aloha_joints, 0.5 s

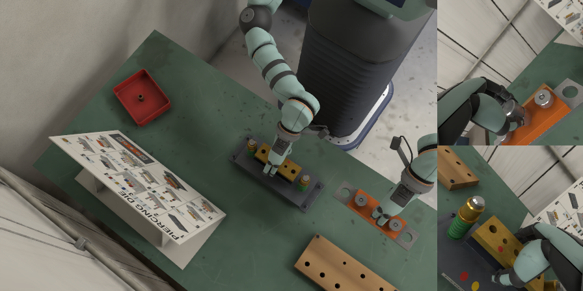R joints 75 10 -54 67 56 -97 93, 603 61 82, 0 0 -100, 100 0 0, 48, tips 13 10 105, 18 70 105, 4 71 105. L joints 53 38 6 95 75 -125 55, 605 332 242, 8 0 -100, -100 0 -8, 16, tips 12 -25 104, 19 -55 105, 3 -51 105. Torso joints 244. Base. Camera 957 218 1303, -23 -25 -94, -60 79 -6
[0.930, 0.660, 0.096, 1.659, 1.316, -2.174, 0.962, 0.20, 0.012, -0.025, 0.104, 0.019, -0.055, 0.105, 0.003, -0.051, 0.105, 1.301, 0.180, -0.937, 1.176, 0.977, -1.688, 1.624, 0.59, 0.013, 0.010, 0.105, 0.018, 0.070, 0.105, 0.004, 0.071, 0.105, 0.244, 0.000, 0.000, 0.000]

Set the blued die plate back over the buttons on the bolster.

[0.941, 0.665, 0.097, 1.665, 1.337, -2.199, 0.983, 0.01, 0.016, -0.050, 0.094, 0.017, -0.038, 0.099, 0.004, -0.044, 0.101, 1.285, 0.179, -0.945, 1.180, 0.958, -1.673, 1.626, 0.40, 0.016, 0.050, 0.091, 0.017, 0.043, 0.098, 0.004, 0.054, 0.101, 0.244, 0.000, 0.000, 0.000]
